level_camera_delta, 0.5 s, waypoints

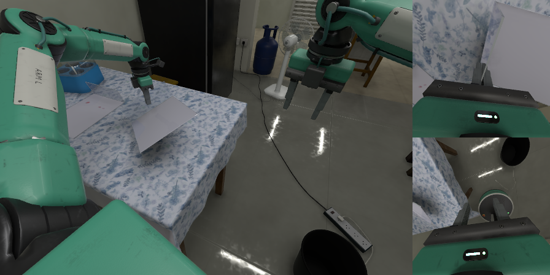R 224 266 394, -2 100 5, 81 4 -58, 55. L -255 470 752, 2 100 -5, 50 -5 -86, 2. Camera 574, 0 67 74, 100 0 0

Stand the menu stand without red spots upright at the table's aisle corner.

R435507558559480516490 L544488440477438482498
